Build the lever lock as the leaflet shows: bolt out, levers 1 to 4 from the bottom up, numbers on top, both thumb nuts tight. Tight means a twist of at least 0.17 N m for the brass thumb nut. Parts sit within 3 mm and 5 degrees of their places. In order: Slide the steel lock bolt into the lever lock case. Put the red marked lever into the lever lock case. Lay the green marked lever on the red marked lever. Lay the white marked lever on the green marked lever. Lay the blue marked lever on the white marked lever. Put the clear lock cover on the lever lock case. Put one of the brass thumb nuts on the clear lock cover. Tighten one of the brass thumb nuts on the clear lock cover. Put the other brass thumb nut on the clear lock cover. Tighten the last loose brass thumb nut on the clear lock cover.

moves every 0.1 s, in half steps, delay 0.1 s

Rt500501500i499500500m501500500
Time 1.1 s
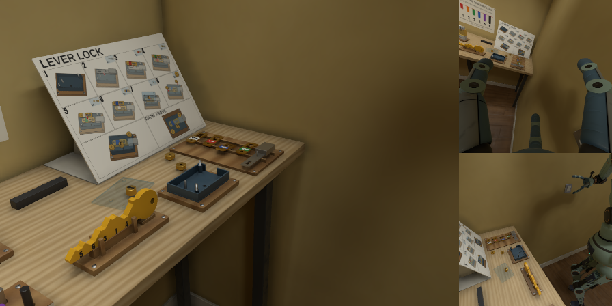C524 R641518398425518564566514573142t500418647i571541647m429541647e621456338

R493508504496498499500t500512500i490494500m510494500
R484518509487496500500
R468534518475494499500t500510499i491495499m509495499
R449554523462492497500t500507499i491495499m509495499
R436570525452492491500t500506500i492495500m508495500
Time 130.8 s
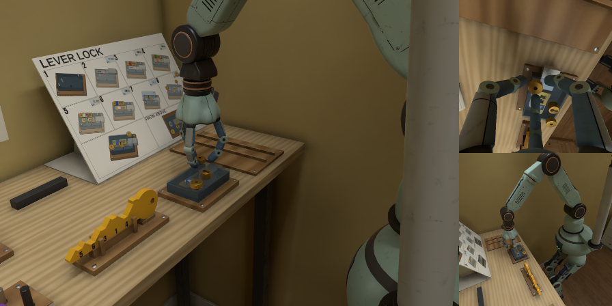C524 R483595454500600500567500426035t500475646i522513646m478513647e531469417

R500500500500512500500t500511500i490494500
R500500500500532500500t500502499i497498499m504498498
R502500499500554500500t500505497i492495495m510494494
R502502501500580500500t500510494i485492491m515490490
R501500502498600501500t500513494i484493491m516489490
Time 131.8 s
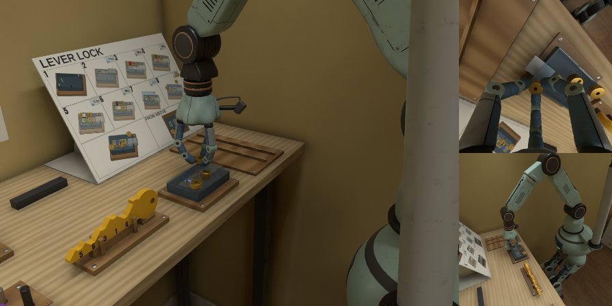C524 R484595454500600500452500412019t500483645i515509646m485509646e532469417

R500498500498608501500
R500498500500608500500
R500498500500610500500
R500498500498610501500
R500498500498610501500
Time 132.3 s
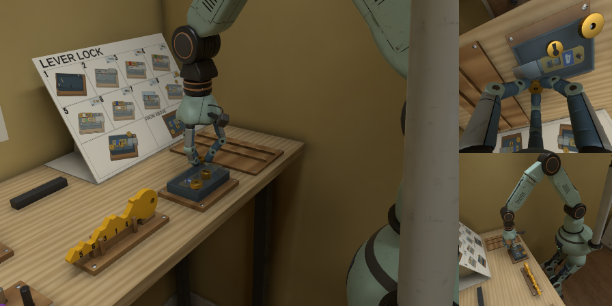C524 R484595454500600500400500496019t500483645i516508646m486509646e531469417

R501500502500610500500
R500498500500608500500i479491488m519485487
R500498500498608501500
R500500500498610501500
R500498500500610500500
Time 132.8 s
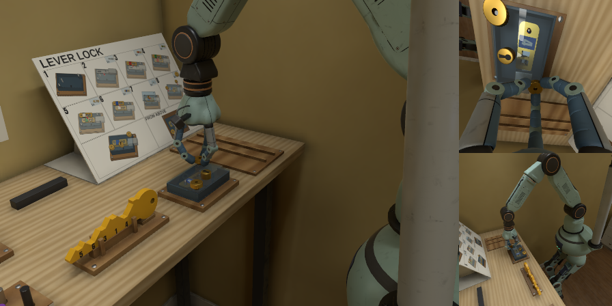C524 R484595454500600500447500584019t500483646i515508646m485509646e531469418

R500498500500608500500
R500500500498608501500
R500500500498610501500
R500498500499610498500
R500498500499608498500
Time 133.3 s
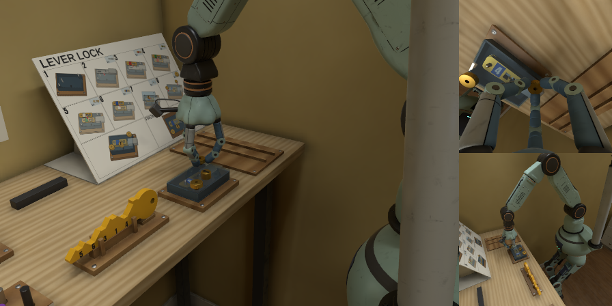C524 R484595454500600500546501589019t500482646i515508645m485508646e531470418

R500500500500608500500
R500500500500610500500
R500498500500610500500
R500498500500606500500
R500500500500588500500
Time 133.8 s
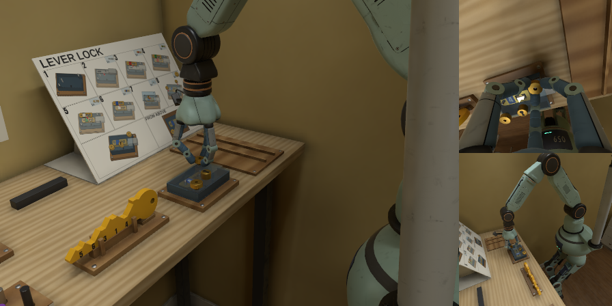C524 R484595454500600500600500506019t500482646i515509645m485508646e531470418

R500500500500566500500
R500498500500536500500
R500498500500512500500
hold
hold
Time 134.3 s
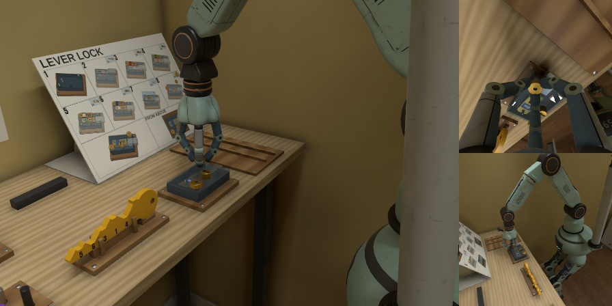C524 R484595454500600500590500456019t500482646i515509645m485508646e531469418

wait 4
Rt500508496i490495495m510493494
Rt500501500i499500500m501500500
Rt500498500i502501500m498501500
R500498500t500496500i503502500m497502500
Rt500494500i505503500m494503500
Rt500494500i505503500
hold
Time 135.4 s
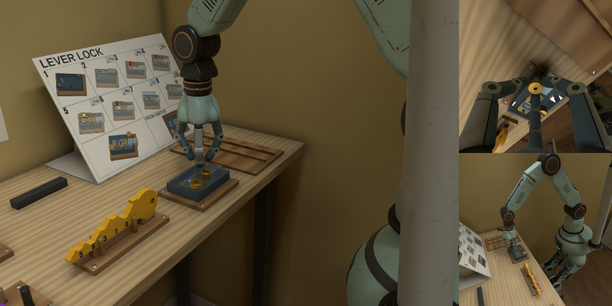C524 R484595454500600500590500457030t500477646i519511646m480511646e531469417

Rm499501500
Rt500500501i501501501
hold
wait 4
R500498500500474500500
R500496500500444500500
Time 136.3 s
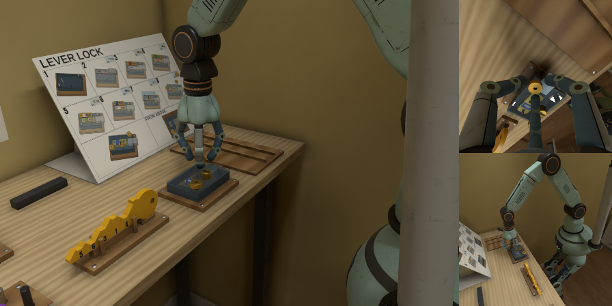C524 R484595454500600500591500459035t500474647i522513647m478513647e531469417

R500496500500416500500
R501498502500396500500
R501500502500388500500
R500500500501388502500
R500500500501386502500
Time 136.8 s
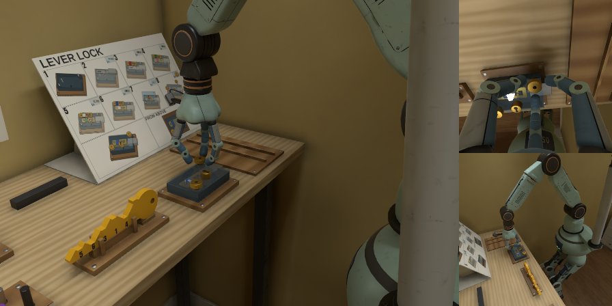C524 R484594454500600500589500545035t500474647i522513647m478513647e532469417

R500500500502386499500
R498500501502386499500
R498500501500384500500
R500500500500384500500
R502500499500386500500
